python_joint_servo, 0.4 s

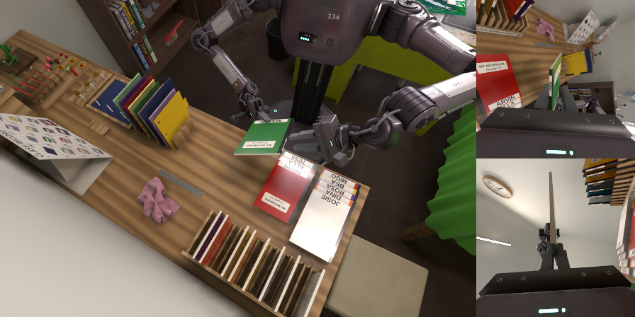R joints 24 53 -83 111 57 31 -44, 442 -64 170, 58 61 54, 39 37 -84, 7. L joints 101 50 -86 93 -51 38 -46, 559 60 303, 9 -82 -56, -38 -55 74, 24. Torso joints 623. Base. Camera 929 99 950, -37 -23 -90, -40 92 -8
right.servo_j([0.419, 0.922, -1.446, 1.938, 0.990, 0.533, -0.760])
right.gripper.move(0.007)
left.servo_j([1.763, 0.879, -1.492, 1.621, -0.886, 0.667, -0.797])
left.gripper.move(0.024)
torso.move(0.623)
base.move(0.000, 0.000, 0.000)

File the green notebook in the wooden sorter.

right.servo_j([0.419, 0.920, -1.445, 1.936, 0.991, 0.535, -0.760])
right.gripper.move(0.000)
left.servo_j([1.729, 0.885, -1.483, 1.616, -0.851, 0.680, -0.805])
